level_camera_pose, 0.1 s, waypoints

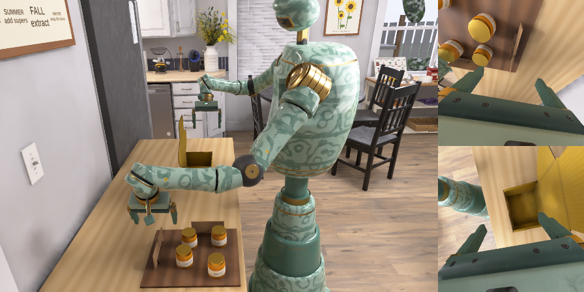R -72 488 1387, -1 93 -37, -100 0 3, 110. L -215 582 784, -1 93 37, -100 -2 2, 110. Base. Camera 1597, -1 39 92, 100 3 0
R482622597499593463400500503110 L446645446499593537400498502110 B500500500

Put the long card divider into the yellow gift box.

R482622597498593463400499503110 L446646447500593538400500502110
